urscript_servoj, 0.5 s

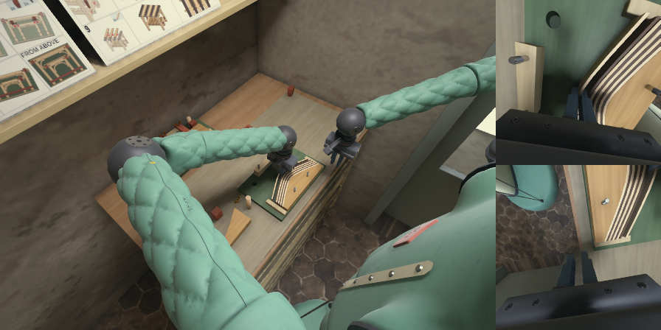R joints 43 80 -76 134 60 -72 -43, 458 -393 119, 0 1 -100, 98 19 0, 13. L joints 82 0 -118 92 80 -63 16, 596 -241 50, 0 0 -100, -99 -16 0, 4. Torso joints 900. Base. Camera 199 224 914, 48 -36 -80, -66 -75 -5
servoj([0.7478, 1.3893, -1.3278, 2.3318, 1.0520, -1.2622, -0.7537]) # right
rq_move(225) # right
servoj([1.4306, -0.0039, -2.0548, 1.6064, 1.3891, -1.0939, 0.2784]) # left
rq_move(245) # left
set_torso([0.900])
set_base([0.000, 0.000, 0.0000])

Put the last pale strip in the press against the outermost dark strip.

servoj([1.4291, -0.0019, -2.0525, 1.5981, 1.3931, -1.0946, 0.2672]) # left
rq_move(255) # left
set_base([0.000, 0.000, 0.0002])
